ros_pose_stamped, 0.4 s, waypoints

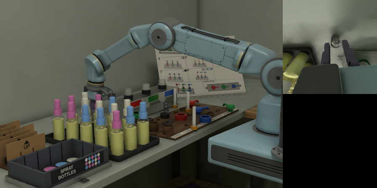R 765 154 824, 14 4 -99, 26 -97 0, 30. Base. Camera -595 1309 1298, 67 -71 -22, -73 -69 -2
pose: {position: {x: 0.7654, y: 0.1536, z: 0.8244}, orientation: {x: -0.989, y: -0.132, z: -0.070, w: 0.010}}
gripper: {position: 0.0296}
base: {forward: 0.0000, left: 0.0000, turn_left: 0.000}

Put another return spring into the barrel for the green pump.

pose: {position: {x: 0.7672, y: 0.1510, z: 0.8162}, orientation: {x: -0.988, y: -0.132, z: -0.075, w: 0.007}}
gripper: {position: 0.0186}
base: {forward: 0.0000, left: 0.0001, turn_left: 0.000}
